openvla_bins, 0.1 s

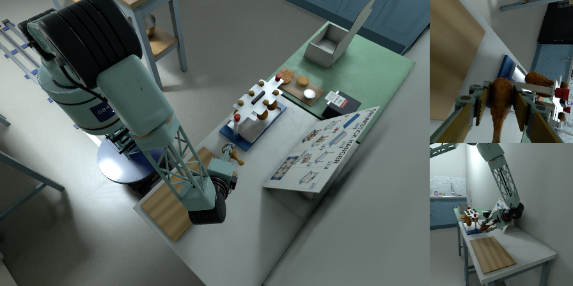R 52 37 960, 21 -43 88, 21 -86 -47, 42. Base. Camera 956, -1 -47 -88

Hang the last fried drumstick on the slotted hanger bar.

132 126 129 125 131 114 49 128 128 128
